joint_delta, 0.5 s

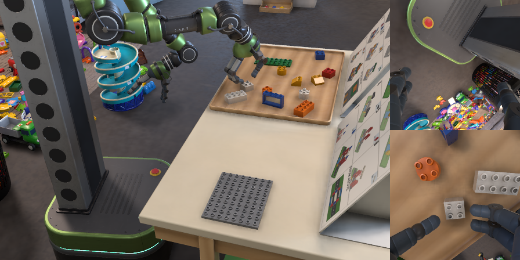R joints -20 8 83 13 -52 159, 544 -28 788, 0 0 -100, -80 -60 0, 40, tips 0 -29 129, 12 28 131, -12 28 131. L joints 11 0 40 12 -109 18, 142 212 592, -50 -10 -86, -74 -47 48, 126, tips 0 75 145, 12 -74 147, -12 -74 147. Torso joints 670. Base. Camera 594 -1336 1478, -14 82 -56, 99 13 -6

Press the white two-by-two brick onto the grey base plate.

R500501484503515492492t500504500i500495500m500496500 L500500499500500500500
